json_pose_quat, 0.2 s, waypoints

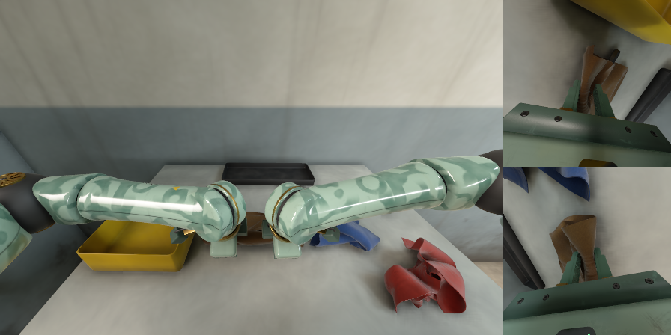R 501 -68 862, 44 0 -90, -90 -3 -44, 26. L 502 54 864, 43 0 -90, 90 4 43, 26. Base. Head 0 32. Camera 226 0 1244, 85 0 -52, 0 -100 0
{"right": {"position": [0.501, -0.068, 0.862], "rotation": [0.155, -0.700, 0.678, -0.162], "gripper": 0.026}, "left": {"position": [0.502, 0.054, 0.864], "rotation": [0.159, 0.678, 0.702, 0.152], "gripper": 0.026}, "base": [0.000, 0.000, 0.000], "head": [0.000, 0.551]}

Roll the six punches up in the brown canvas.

{"right": {"position": [0.502, -0.068, 0.861], "rotation": [0.152, -0.701, 0.678, -0.159], "gripper": 0.031}, "left": {"position": [0.502, 0.054, 0.865], "rotation": [0.157, 0.681, 0.699, 0.149], "gripper": 0.031}, "head": [-0.002, 0.551]}
